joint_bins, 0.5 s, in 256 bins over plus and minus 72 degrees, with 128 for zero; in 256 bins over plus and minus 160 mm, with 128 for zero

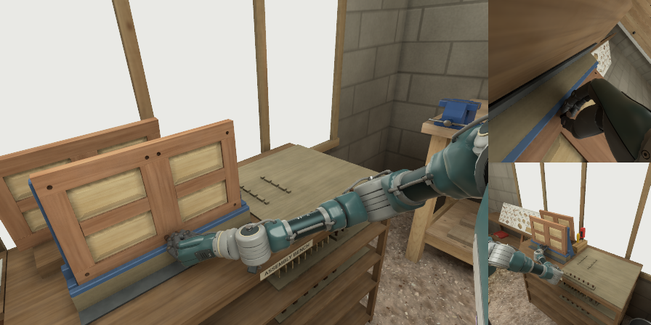R joints 37 33 -64 92 -33 -34 -19, 672 -77 85, 94 -33 0, 31 90 -30, 4, tips 15 37 123, 24 55 125, 5 56 125, -10 43 56, -22 42 51. Torso joints 710. Base. Camera 174 297 567, 53 -73 -43, -83 -55 -8

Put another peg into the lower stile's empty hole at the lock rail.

128 128 128 127 128 129 128 0 126 118 133 129 132 130 128 133 130 128 128 128 128 128 128 128 128 128 128
